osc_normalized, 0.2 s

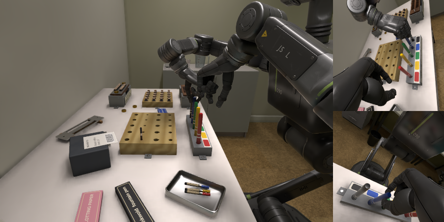R 412 -104 141, 0 0 -100, -99 16 0, 3, tips 15 35 125, 16 61 125, 7 44 74, -10 40 66, -21 39 59. L 388 135 223, 0 0 -100, -58 81 0, 6, tips 15 -32 125, 15 -61 125, 7 -44 75, -9 -41 66, -21 -39 60. Base. Camera 522 641 402, 1 -92 -39, -100 -1 1

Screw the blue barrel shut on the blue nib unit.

[0.003, -0.006, 0.001, 0.010, -0.002, -0.660, 1.00, 0.004, 0.020, -0.005, 0.000, -0.020, -0.005, 0.000, 0.000, -0.006, 0.000, 0.000, -0.012, 0.006, -0.006, -0.013, -0.001, -0.003, 0.001, 0.000, 0.000, 0.000, 0.88, 0.000, 0.000, 0.000, 0.000, 0.000, 0.000, 0.000, 0.000, 0.000, 0.000, 0.000, 0.000, 0.000, 0.000, 0.000, 0.000, 0.000, 0.000]
